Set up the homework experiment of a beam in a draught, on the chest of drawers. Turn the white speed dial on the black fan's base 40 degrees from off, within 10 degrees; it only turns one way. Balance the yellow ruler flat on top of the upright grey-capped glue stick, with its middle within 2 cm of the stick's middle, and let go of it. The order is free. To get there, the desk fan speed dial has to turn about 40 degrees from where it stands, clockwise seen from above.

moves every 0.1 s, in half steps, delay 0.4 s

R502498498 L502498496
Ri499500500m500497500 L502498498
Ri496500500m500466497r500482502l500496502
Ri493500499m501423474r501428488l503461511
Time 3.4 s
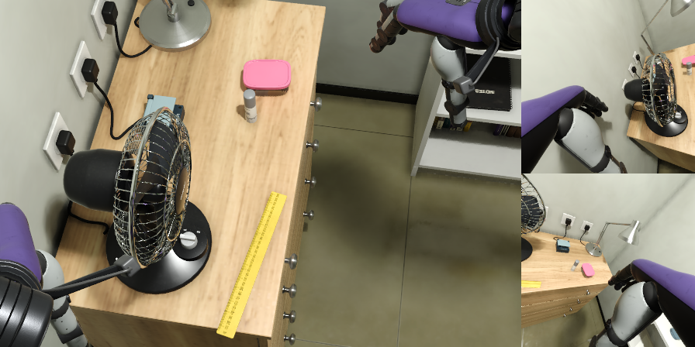C563 R562757434500600500442500582168t526482716i537682718m507683719r478684713l451681680e665770406 L417740336500600500558500419168t526518716i537318718m507317719r478316713l451319680e381741231

R502498496i492500499m503407433r503398448l510407492
Ri494501499m503434426r504415408l513395443
Rm503474448r503463421l509435421
Ri499500500r502494459l502483439
Rm501499489l500501478
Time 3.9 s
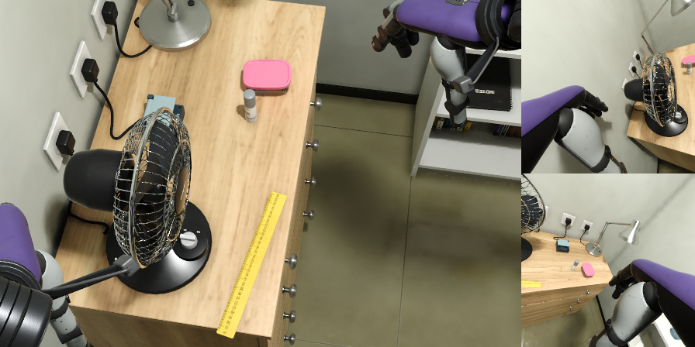C563 R562757434501600500443501582134t526481716i530682718m508602688r478607696l455632690e665770406 L417740336500600500558500418168t526518716i537318718m507317719r478316713l451319680e381741231

Rm500500493r501500497l501500496
Rr500500498l501500497
Rl501501497
hold
Rt500501500i500496501l500502497
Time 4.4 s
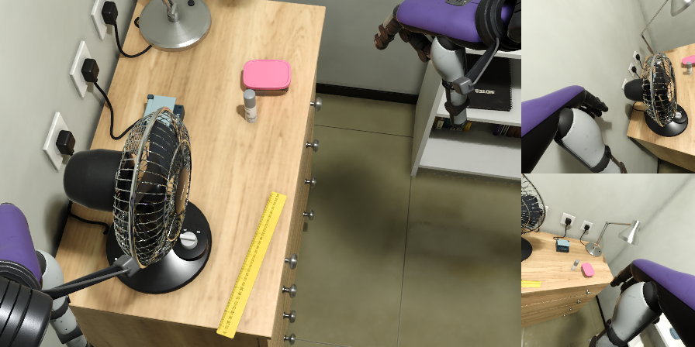C563 R562757434500600500442500582122t526481716i527683717m511576632r483570617l463566610e665770406 L417740336500600500558500418168t526518716i537318718m507317719r478316713l451319680e381741231

R491506490500498500500t500509501i500484502e496504500
R477520479500494500500t500513502i500482502e504500500
R460536466500490502500t500516501i500486501e514492497
R445548455498488502500t500513500i500488500e522484497
R437554448496484504500t500510500i499488500e520480497
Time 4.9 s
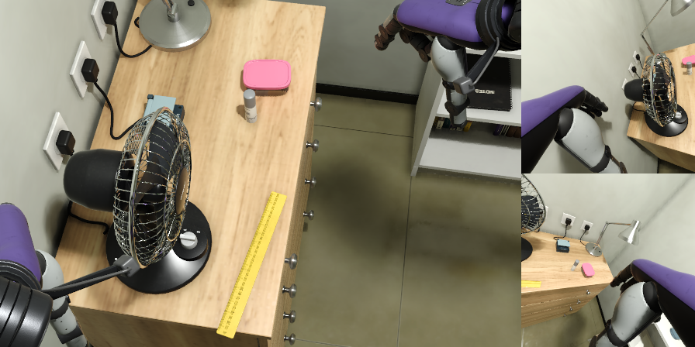C563 R561757433500600500442500581115t526484717i527676719m511577630r483570615l463568605e665769406 L417740336500600500558500418168t526518716i537318718m507317719r478316713l451319680e381741231

R435558444496484506500t500511500i500489500e504500500
R433558444496484508500t500512500i500488500e484526503
R433560444496482508500t500511500i500489500e470542504
R431562442496482508500t500510500i500489500
R431562442496484506500t500510500i500488500
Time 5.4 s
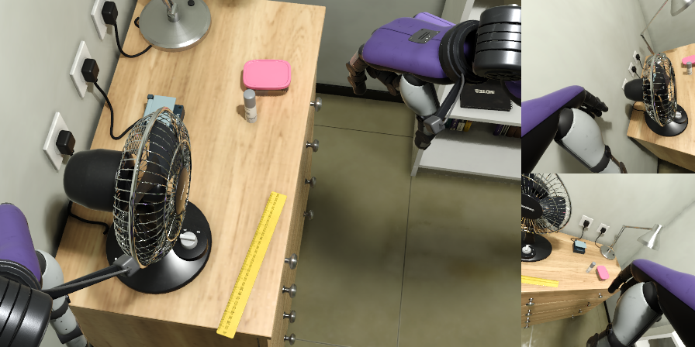C563 R546771422502600499432502574083t526505718i526652720m511577630r483570615l463569604e670764406 L417740336500600500558500419168t526518716i537318718m507317719r478316713l451319680e381741231

R431562442496484506500t500510500i500488497
R431560444496484506500t500510500i500488490
R431560444496482506500t500510500i501489483
R431560444496482506500t500510494i502490482
R431562442496484506500t500510488i501497491e450548497
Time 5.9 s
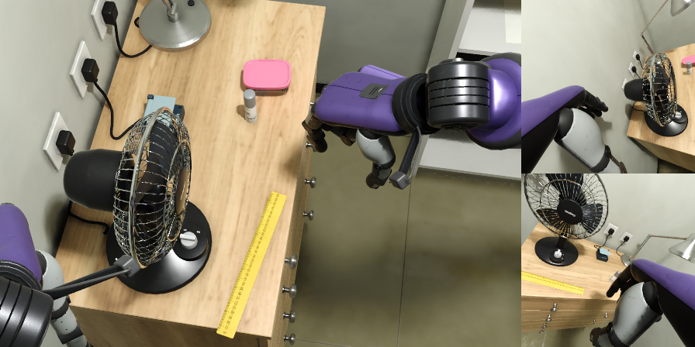C563 R527789407499600496422502562055t526523718i527633719m511576630r483570615l463569604e660773407 L417740336500600500558500419168t526518716i537318718m507317719r478316713l451319680e381741231

R431562444498484506500t501509484i501498496e439562491
R431562444498484506500t500504491i500499499
R431562444496484506500t501504492
R433558444496486506500t501504493
R439554447498486506500t501504495i500501500
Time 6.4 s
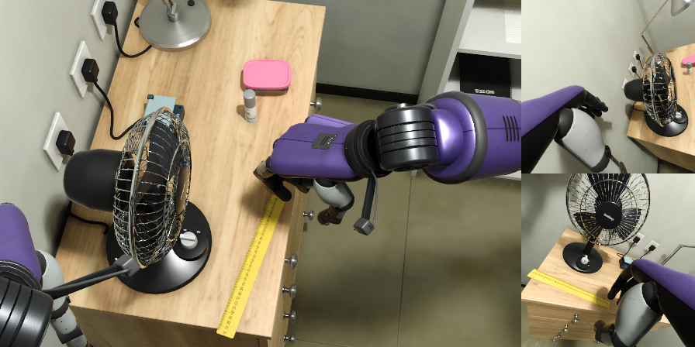C563 R508806392499600493412502548032t527540706i529620699m511576630r483570615l463569604e646785407 L417740336500600500558500419168t526518716i537318718m507317719r478316713l451319680e381741231

R452542459500488506500t500503502i501496498m500500498r500500499l501500499
R464530470500492506500t500499503i500499499m500500499r499500500l501500500
R481516481498496506500t500501500i500499500
R493504490t500500497i499501501m500500501r500500501
Rt501501497
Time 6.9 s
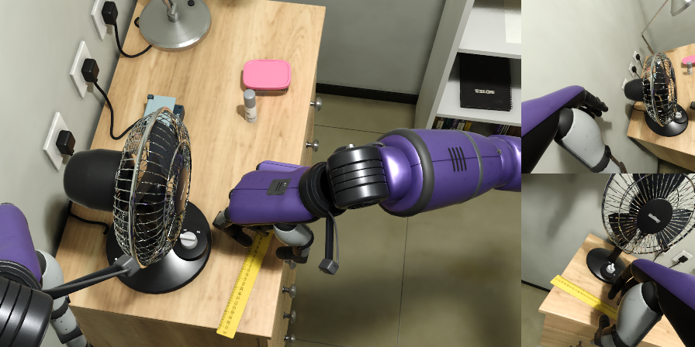C563 R491822379499600491406502535026t528545698i529618698m511576630r483570615l463569604e632796404 L416740336500600500558500419168t526518716i537318718m507317719r478316713l451319680e381741231

hold
hold
hold
hold
R502498496
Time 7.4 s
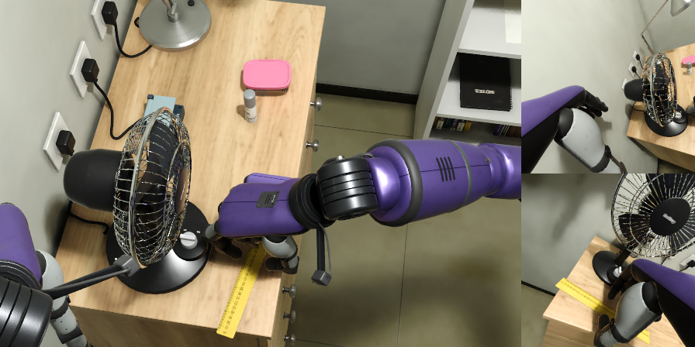C563 R488824376497599490406500533025t529546696i529618698m511576630r483570616l463568604e630798403 L417740336500600500558500418168t526518716i537318718m507317719r478316713l451319680e381741231

hold
hold
hold
R502510496
R502520496
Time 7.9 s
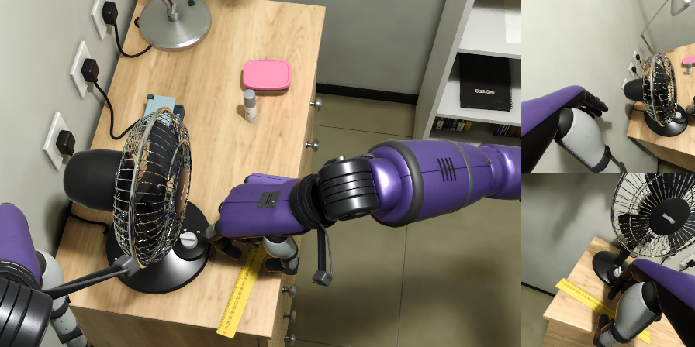C563 R488824376497599490406500533025t529546696i529618698m511576630r483570616l463568604e631798403 L417740336500600500558500418168t526518716i537318718m507317719r478316713l451319680e381741231

R502524496
R500518498
R500508498
R502502498500502500500i500501500
hold
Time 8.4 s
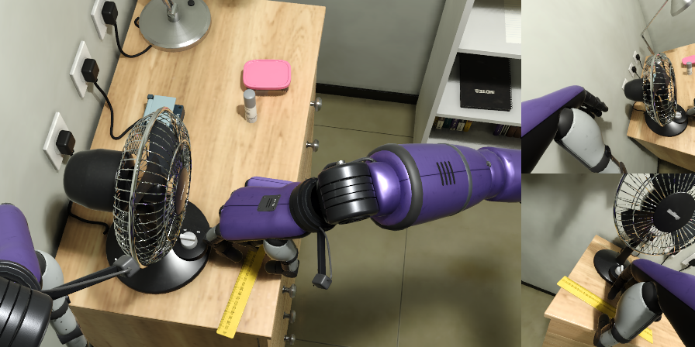C563 R488828376497599490406500533025t529546696i529618698m511576630r483570616l463568604e632800402 L417740336500600500558500418168t526518716i537318718m507317719r478316713l451319680e381741231

hold
R502502498t500503500i500497501
Rt500504500i500496501
hold
Rt500506500i500495500
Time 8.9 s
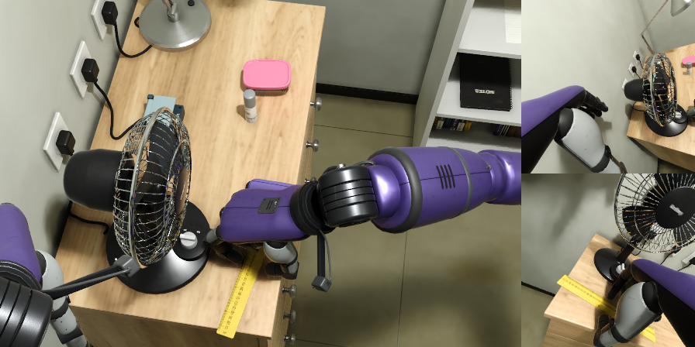C563 R488829376496599490406500534025t529546696i529618697m511576630r483570616l463568604e632801402 L417740336500600500558500418168t526518716i537318718m507317719r478316713l451319680e381741231

Ri500495500
hold
Rt500502500i500496501
Rt500502500i500496501
Rt500502500i500495500
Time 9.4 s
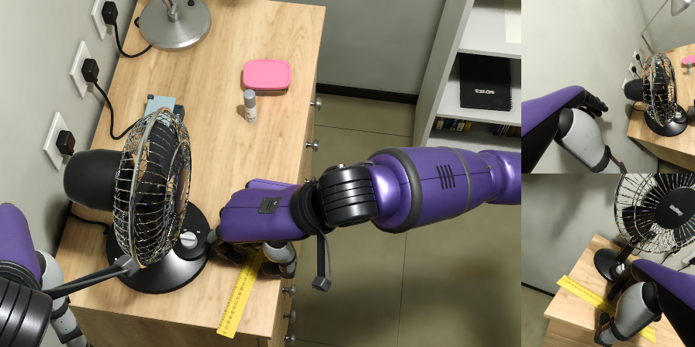C563 R488829376496599490406500534015t529553696i529613698m511576630r483570616l463568604e632801402 L417740336500600500558500418168t526518716i537318718m507317719r478316713l451319680e381741231

Rt500503500i501495500
Rt500503500i501495500
Rt500498500i500499500
Rt500500499i500498499m500500499r500500499l500500499
Rt500503498i500496498m500499494r500500495l501500495
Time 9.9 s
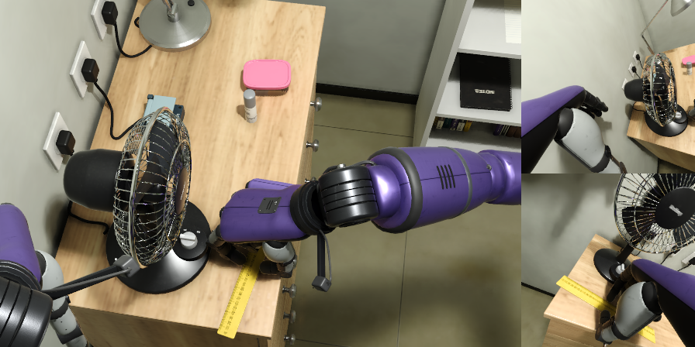C563 R488829376496599490406500534010t529556696i530609698m511576629r483570616l463568604e632801402 L417740336500600500558500418168t526518716i537318718m507317719r478316713l451319680e381741231

R502500498t500505499i500495499
R502492498m500500494r500500495l502501495
R502482498m500500494r500500495l501501496
R502470498i501495498m500500494r500501495l501501496
R502460502m500500495r499501495l500501496
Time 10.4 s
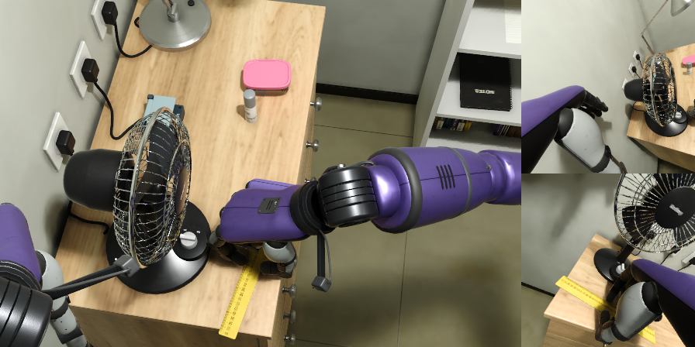C563 R488829376496599490406500534010t529555696i530607698m511575624r483570611l463569600e632801402 L417740336500600500558500418168t526518716i537318718m507317719r478316713l451319680e381741231

R507454522500504500500m500500495r499501495l500501496
R513456545500510500500m500500495r499501495l500501496
R518464573500516500500m500501495r500501496l500501496 L504498498
R519472593500520500500m500502497r500502497l500501497e520480507
R514474601498522500500e512480507
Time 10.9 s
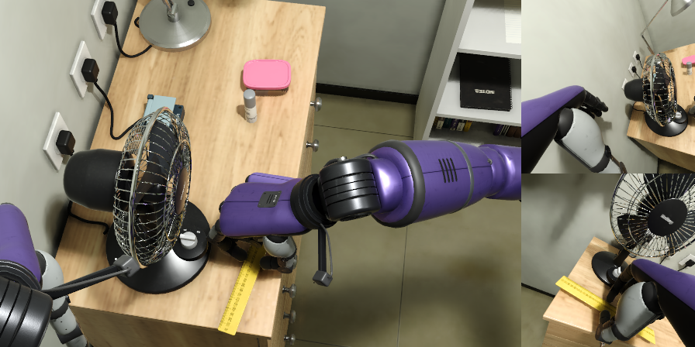C563 R488822377496599490406500535010t529555696i530607698m511576617r483571605l463570595e631798403 L417740336500600500558500418168t526518716i537318718m507317719r478316713l451319680e381741231

R506470600500522500500m500502498r499502498l500502498
R498466598502522500500
R494462597504522502500t501504498r499503498
R491462595504522502500
R492464597504522502500
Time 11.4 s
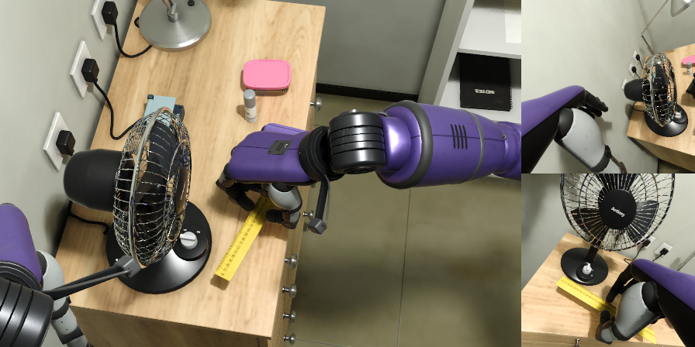C563 R492813403495599489414501552011t529555696i530607698m511578611r483573599l462572590e636790406 L417740336500600500558500419168t526518716i537318718m507317719r478316713l451319680e381741231

R488466597506522500500
R485468595506522502500e458470502
R485472587506520502500
R489478583508516502500
R490492573508510504500
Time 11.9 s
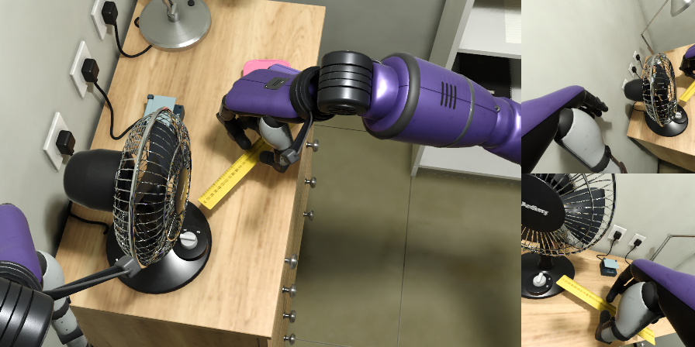C563 R489804428494599489425502566011t530555696i530607698m511579609r482575598l461574588e631784407 L417740336500600500558500419168t526518716i537318718m507317719r478316713l451319680e381741231

R494502562508506504500
R499506550
R500504538
R499502518
R500500502
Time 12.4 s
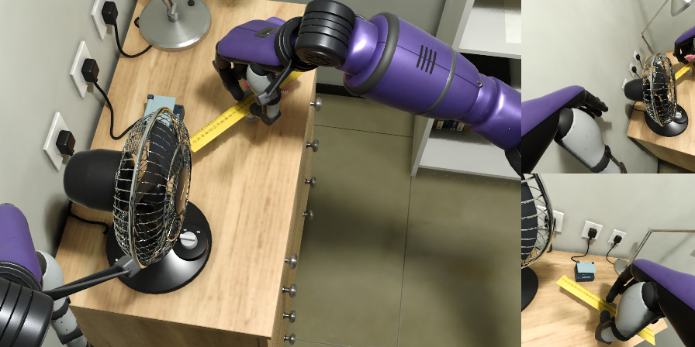C563 R486800453494599490434503575011t530555696i530607698m511579609r482575598l461574588e622776407 L417740336500600500558500419168t526518716i537318718m507317719r478316713l451319680e381741231

hold
hold
R500498496502500502500
hold
R500500498
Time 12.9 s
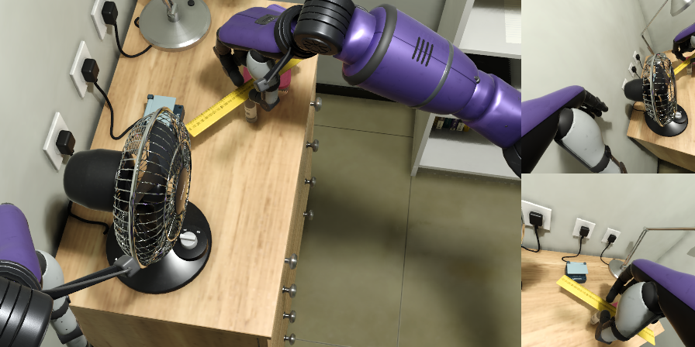C563 R485801459493599493435501576011t530555696i530607698m511579609r482575598l461574588e622776407 L417740336500600500558500418168t526518716i537318718m507317719r478316713l451319680e381741231

R500506498
R500510496
R500510496
R502508498
R502506498
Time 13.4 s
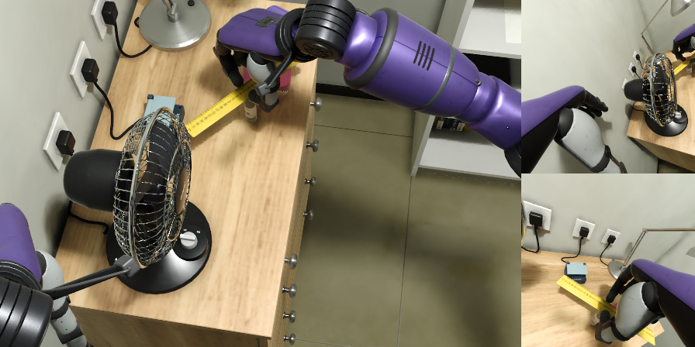C563 R485802459492599494435500576011t530555696i530607698m511579609r482575598l461574588e623777407 L417740336500600500558500418168t526518716i537318718m507317719r478316713l451319680e381741231

R502504498
hold
hold
Rt500503499i501496498
Rt500501500i500499500
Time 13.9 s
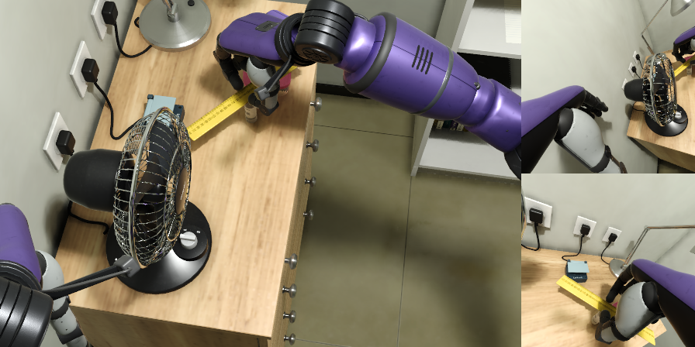C563 R485804459492599494435500576011t530555696i530607698m511579609r482575598l461574588e623779407 L417740336500600500558500418168t526518716i537318718m507317719r478316713l451319680e381741231

Rt500499500i500501500l500500501
Rt500498500i499503500l500500501
Rt500496500i499504500l501500500
Rt500491500i499510500m500498507r500496504l502497504
Rt499492500m500499510r501495507l501499506
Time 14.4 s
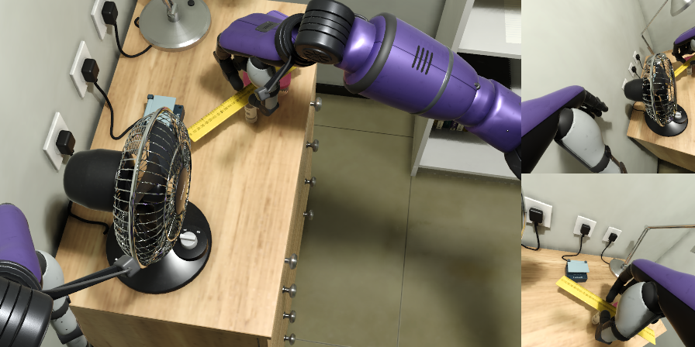C563 R485805459492599494435500576011t530555696i530607698m511579609r482575598l461574588e623779407 L417740336500600500558500418168t526518716i537318718m507317719r478316713l451319680e381741231

Rt499495500m500499510r500499509l501498507
R500496498m500500511r500499506
R500480498m500499509l502496506
R502464494m500499507r500500504l501497505
R501458484498500502500m500500504r500500504l501498505e478480499
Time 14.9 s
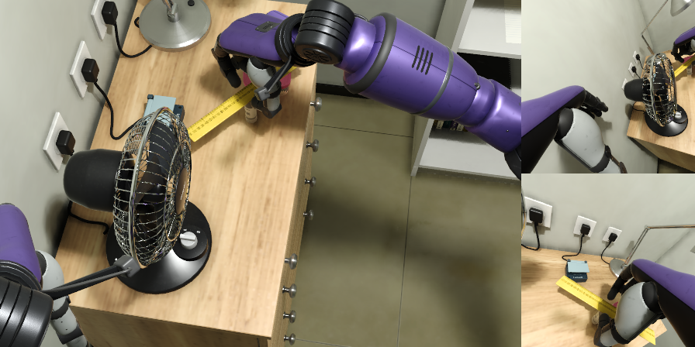C563 R485805459492599494435500576025t529546696i529618698m511577619r483571605l461572595e623779407 L417740336500600500558500418168t526518716i537318718m507317719r478316713l451319680e381741231

R496464470494498504500r500500504
R493478450491496511500r500500504l501500503
R490492428487494515500r500500504
R485500417483494517500
R483502411479492519500
